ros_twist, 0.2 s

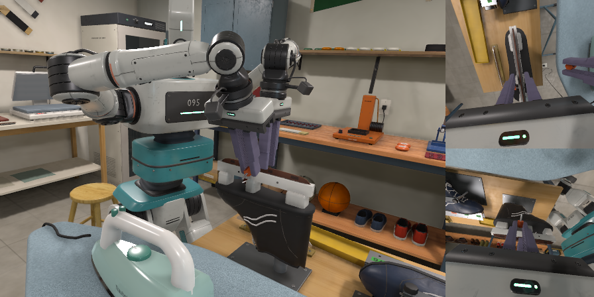R 513 -113 310, -9 42 -90, -98 -21 -1, 14. L 469 -2 291, 0 0 -100, 21 -98 0, 26. Base. Camera 930 -586 517, -71 66 -26, 67 74 5

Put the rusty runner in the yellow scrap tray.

right_twist: {linear: {x: 0.000, y: 0.000, z: 0.000}, angular: {x: 0.00, y: 0.00, z: 0.00}}
right_gripper: {position: 0.000}
left_twist: {linear: {x: 0.005, y: -0.001, z: -0.054}, angular: {x: -0.01, y: -0.01, z: -0.04}}
left_gripper: {position: 0.018}
cmd_vel: {linear: {x: 0.000, y: 0.000}, angular: {z: 0.00}}
